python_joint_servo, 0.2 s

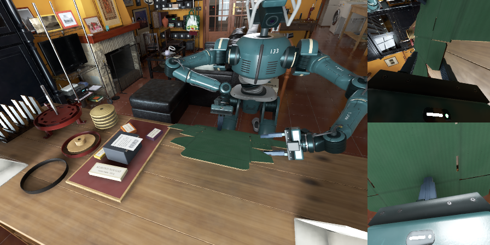R joints 90 44 -115 136 -144 77 -77, 400 -140 853, 57 2 -82, 3 -100 -1, 0. L joints 84 34 -100 62 -15 61 -30, 569 68 946, -6 -93 -36, 43 30 -85, 55. Torso joints 352. Base. Camera 1153 -19 1450, -74 -32 -59, -35 93 -6
right.servo_j([1.566, 0.765, -2.003, 2.367, -2.516, 1.350, -1.352])
right.gripper.move(0.000)
left.servo_j([1.459, 0.589, -1.742, 1.089, -0.258, 1.072, -0.521])
left.gripper.move(0.055)
torso.move(0.352)
base.move(0.000, 0.000, 0.000)

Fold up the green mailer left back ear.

right.servo_j([1.566, 0.766, -2.003, 2.365, -2.515, 1.348, -1.353])
left.servo_j([1.459, 0.590, -1.742, 1.091, -0.259, 1.071, -0.520])
left.gripper.move(0.015)
